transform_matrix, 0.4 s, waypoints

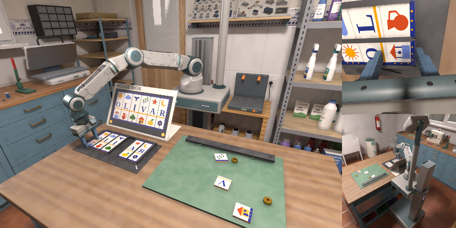R 644 -307 22, -15 0 -99, 99 -1 -15, 57. Base. Camera 1156 413 531, -80 -42 -43, -45 89 -3
matrix: 0.006 0.989 -0.146 0.644 1.000 -0.006 0.002 -0.307 0.001 -0.146 -0.989 0.022; gripper: 0.057
base: 0.000 0.000 0.000

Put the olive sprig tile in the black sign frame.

matrix: 0.049 0.998 -0.035 0.648 0.999 -0.049 0.008 -0.299 0.006 -0.036 -0.999 0.064
